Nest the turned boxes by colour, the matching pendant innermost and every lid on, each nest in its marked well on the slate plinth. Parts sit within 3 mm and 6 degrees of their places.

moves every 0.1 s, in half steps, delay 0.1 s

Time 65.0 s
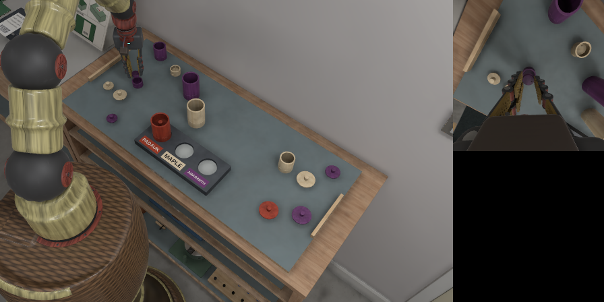C556 R428785530500600500600500502026e419641454

hold
hold
R502508498
R502518498
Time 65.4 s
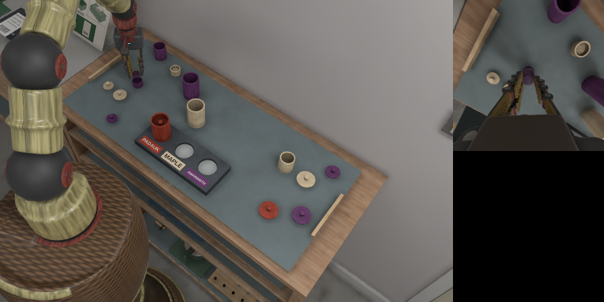C556 R428785529500600500600500502026e419641455

R501526496
R502522498
R501516496
R502512498500500500507
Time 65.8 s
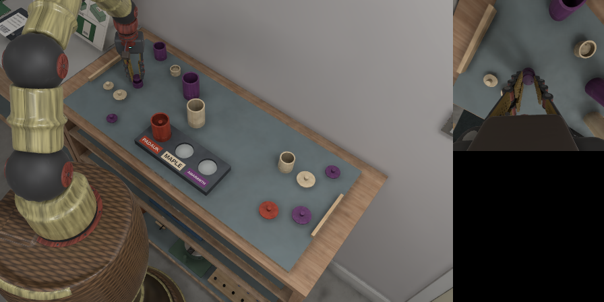C556 R428790529500600500600500502026e419645456

R502506498
R500504498
R500500498502500500500
hold
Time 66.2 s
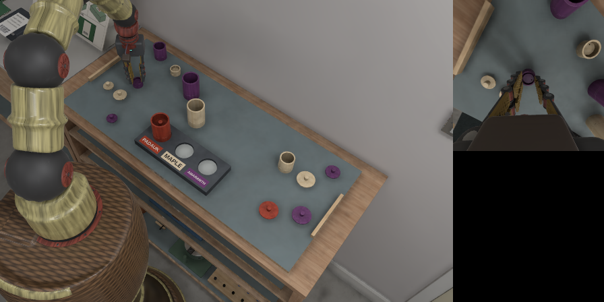C556 R428793529500600500600500502033e419646457

hold
hold
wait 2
R500486492
R497474484
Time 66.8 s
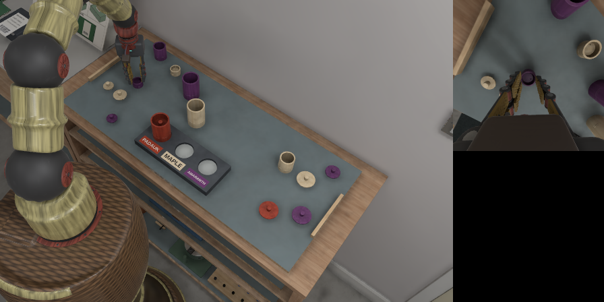C556 R428792529500600500600500502033e419646457

R487468466
R477470441500500500488
R466472417
R459474402
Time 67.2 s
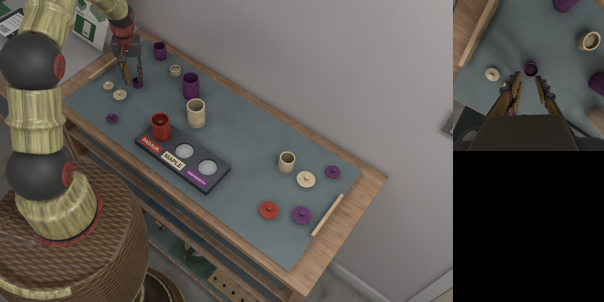C556 R425787521500600501600500502033e416636450

R457480392
R460484396
R464490407
R469496422
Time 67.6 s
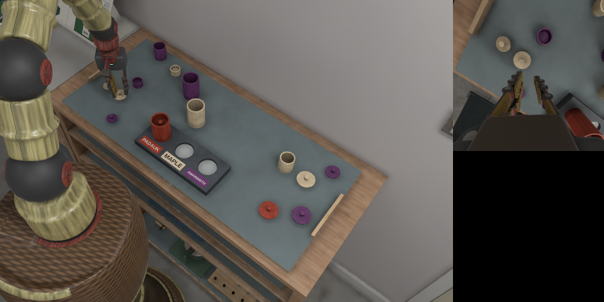C556 R415784500501600502600499502021e411626439

R476502439
R483506454
R490508469
R494506481
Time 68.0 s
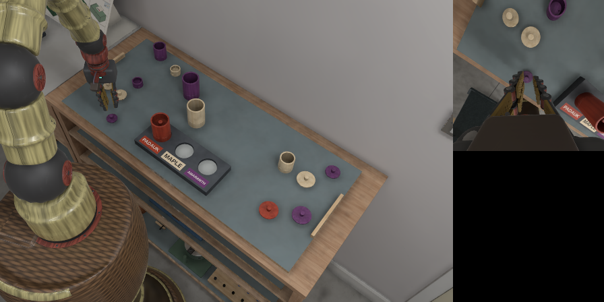C556 R411785489500600501600500502021e409624436

R498502492
hold
hold
hold
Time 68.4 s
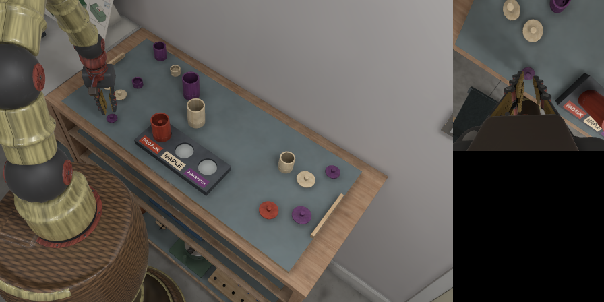C556 R410786488500600501600500502021e409625436

hold
R500512498
R500526498
R502534498498500500500
R502530498500500500479
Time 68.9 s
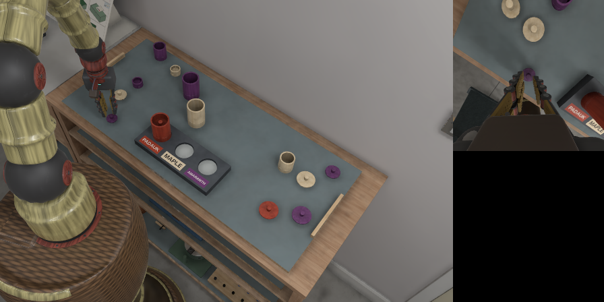C556 R410791488500600500600500502021e409628439

R501522496
R501510496
R502502498
R502498498
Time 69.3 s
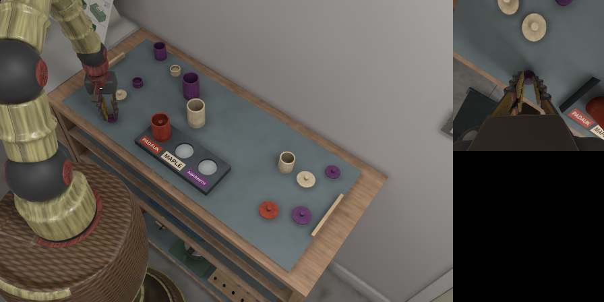C556 R410794487500600500600500502016e409631441

hold
hold
hold
hold
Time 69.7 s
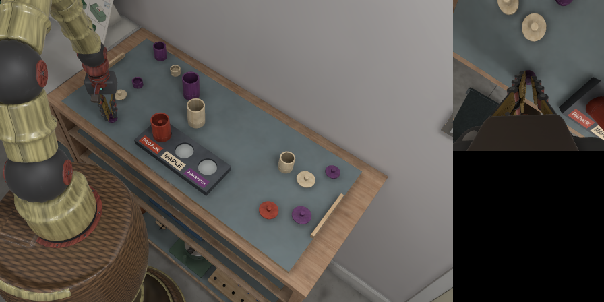C556 R410794488500600500600500502012e409631441

R502486500
R505476503
R509466517
R516464532
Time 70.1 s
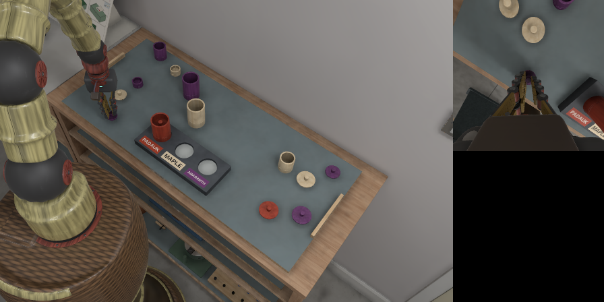C556 R411790490500600501600500502011e409629440

R527462558
R535464575
R539466586
R539468588500500500500
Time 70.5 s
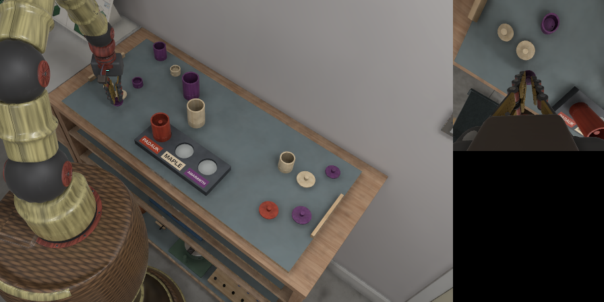C556 R417784504500600500600500502011e413629443

R539474586
R538480580
R534486571
R527490558
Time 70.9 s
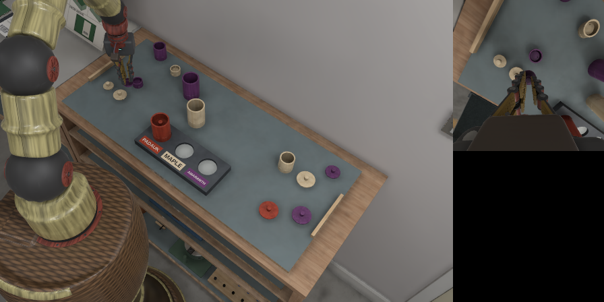C556 R425780523500600499600500502011e417634449

R520496543
R516500532
R512504518
R506504511
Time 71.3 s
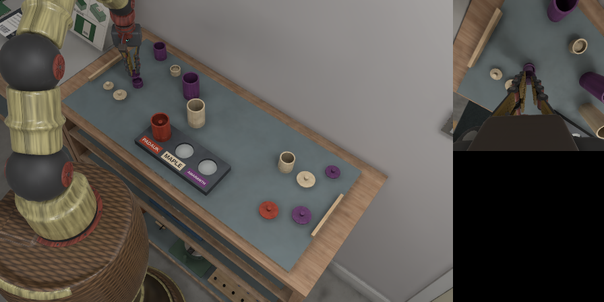C556 R428781529500600500600500502011e418638453

hold
hold
R501496496
hold
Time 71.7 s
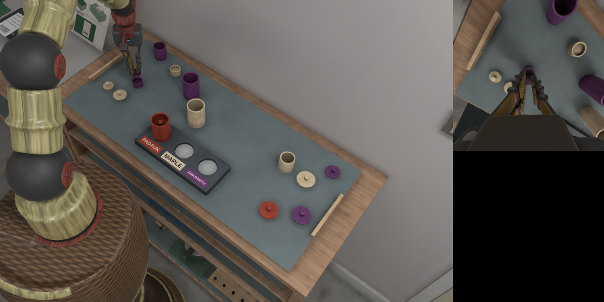C556 R428781529500600500600500502011e419639453

hold
hold
R502510498
R502520498
R501528496
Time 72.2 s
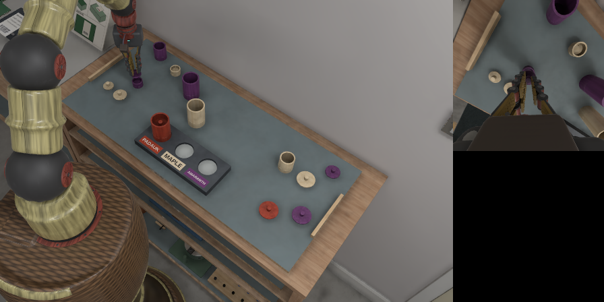C556 R428784529500600500600500502011e419641454

R502524498502500500500
R501518496
R502510498
R501508496
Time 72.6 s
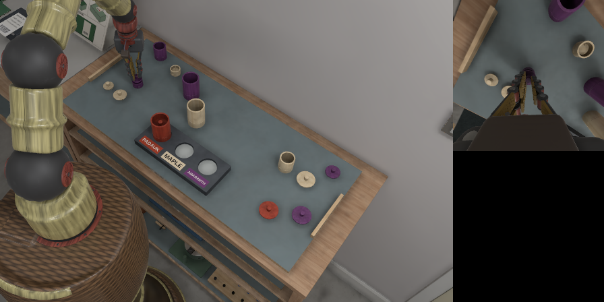C556 R428788529500600500600500502011e419643456

R501510496
R502510498
R502510498
R502508498
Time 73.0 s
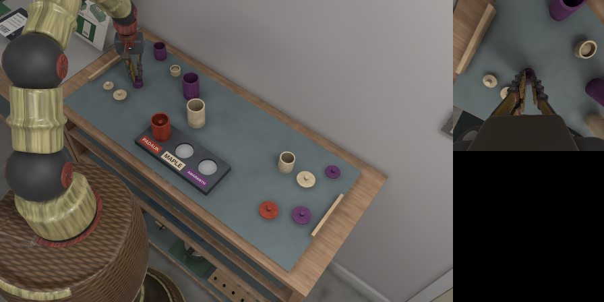C556 R428790529500600501600500502011e419645456

R501508496
hold
hold
R501498496
R504486499
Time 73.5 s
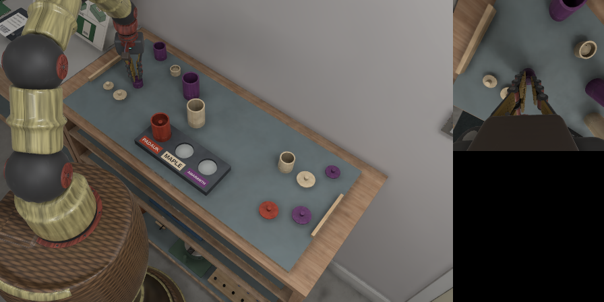C556 R428790530500600501600500502011e419645456

R508468509
R515450524
R525442544
R532444563
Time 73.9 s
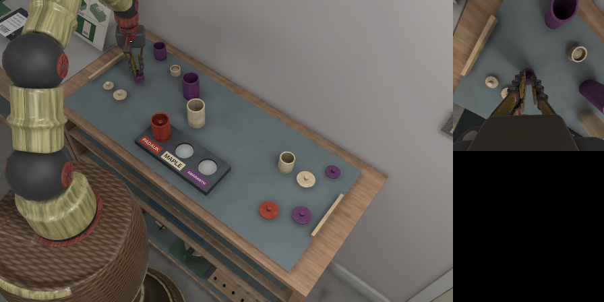C556 R431782535500600501600500502011e420642456

R539448576
R540450582
R540454580
R539458576
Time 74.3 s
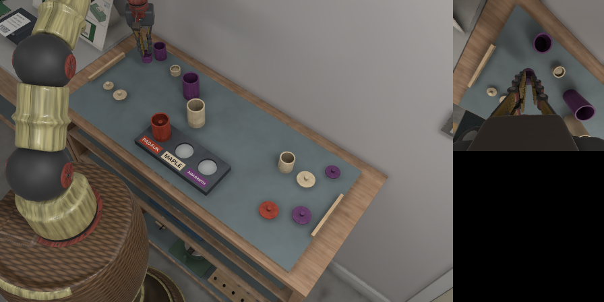C556 R439772552500600500600500502011e424649462

R535468565
R529476556
R522486543
R518494531
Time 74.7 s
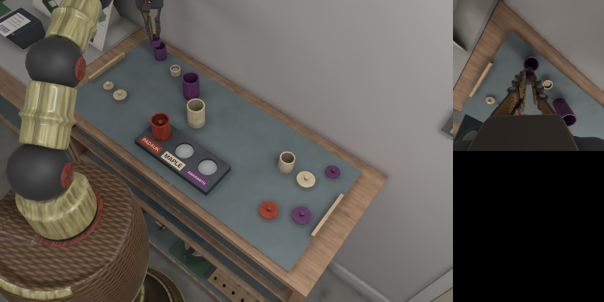C556 R445768564500600500600500502011e427658467

R512500518
R508502509
hold
hold
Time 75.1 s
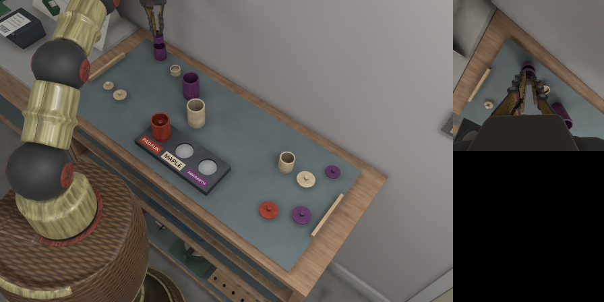C556 R447769567500600500600500502011e427662469

hold
hold
hold
R502508498
R501520496500500502500
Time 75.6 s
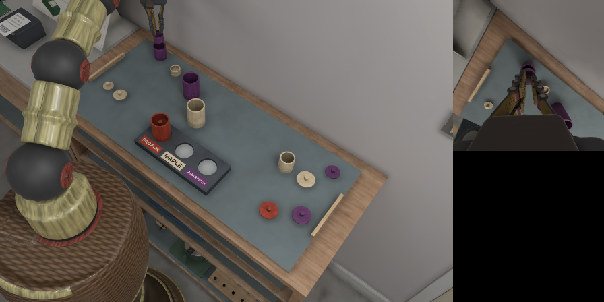C556 R447769567500600501600500502011e428663469

R501526494
R501522496
R501516496
R499518496
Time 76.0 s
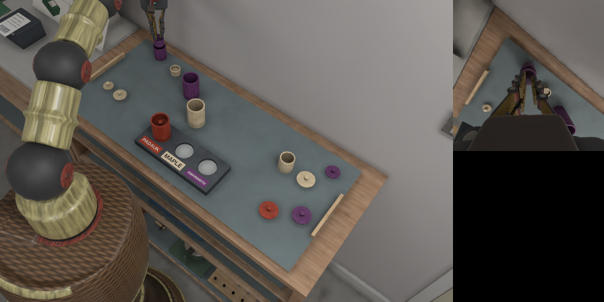C556 R447774567499600500600501502011e428666470

R501522496
R501530496
R501532496
R501528496500500500510
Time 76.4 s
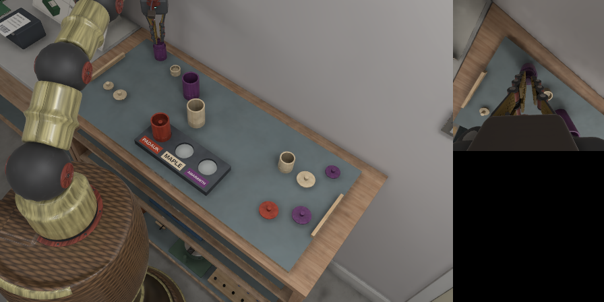C556 R447780567499600500600501502011e428670471

R501518496500500500509
R501508496
R501500496
hold
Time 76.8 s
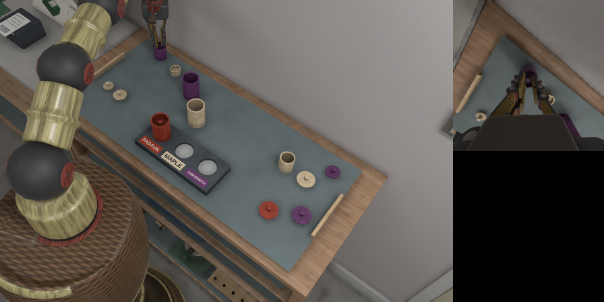C556 R447784568500600500600500502020e428673471

hold
hold
hold
R497488493
R491478487
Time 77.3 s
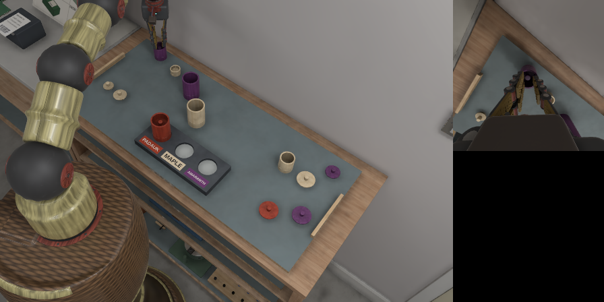C556 R446784567499600500600501502021e428672471

R479470477
R466474462
R447480445
R432484434
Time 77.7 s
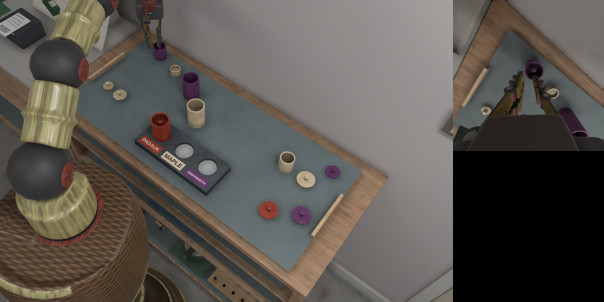C556 R438780559500600501600500502021e424660467

R423490427
R422496423
R424502423
R424504425
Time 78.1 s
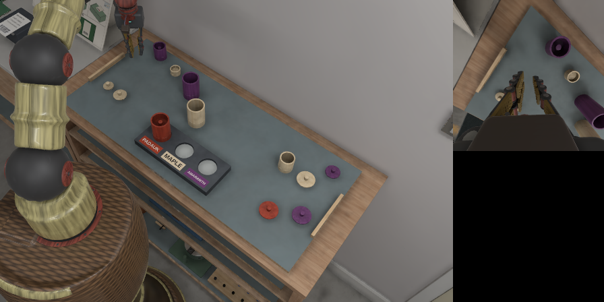C556 R423779546500600501600500502021e416647460

R425506427
R427508428
R437510437
R449512449
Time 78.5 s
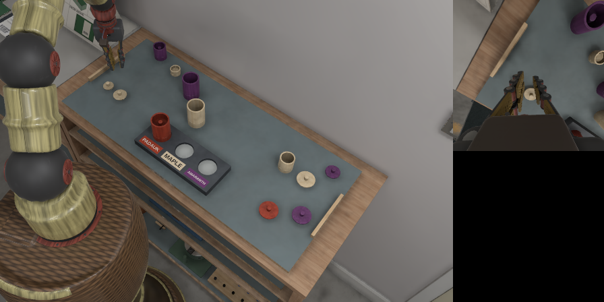C556 R408782532500600501600500502021e408640454

R464512462
R474512472
R484510481
R493508487
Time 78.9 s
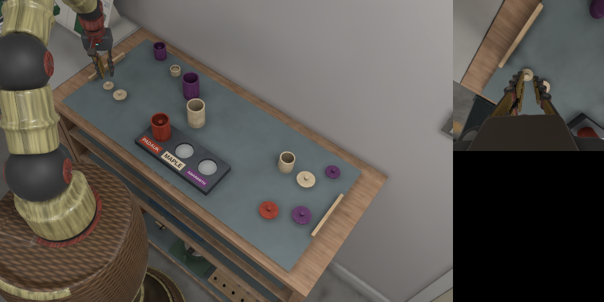C556 R402785526500600500600500502021e405639453

R499502494
hold
hold
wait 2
R502510498
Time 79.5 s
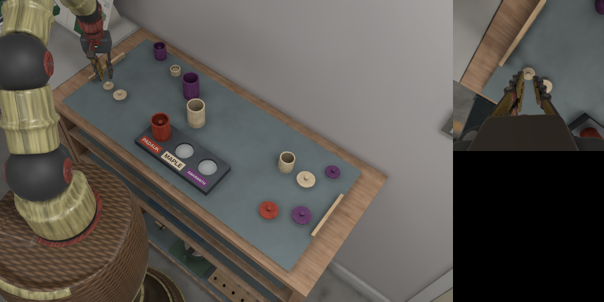C556 R401786526499600500600501502021e404640453

R502526498
R501536496
R500530498502500500479
R499520496
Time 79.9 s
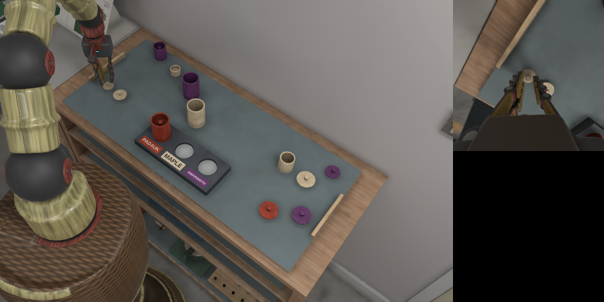C556 R401793526500600500600500502021e404644456

R501510496
hold
hold
hold
